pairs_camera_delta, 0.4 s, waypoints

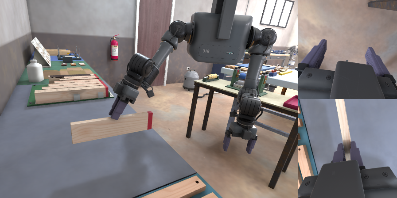R -129 58 657, -48 87 10, -44 -35 83, 17. L 399 225 797, -7 93 35, -99 -9 4, 94. Base. Camera 489, 7 -93 -35

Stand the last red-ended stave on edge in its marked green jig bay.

R: position x=-99 y=-46 z=+100 rotation rx=+0.2 ry=-0.1 rz=+0.0 grip=-17 | L: position x=+0 y=+0 z=+0 rotation rx=+0.0 ry=+0.0 rz=+0.0
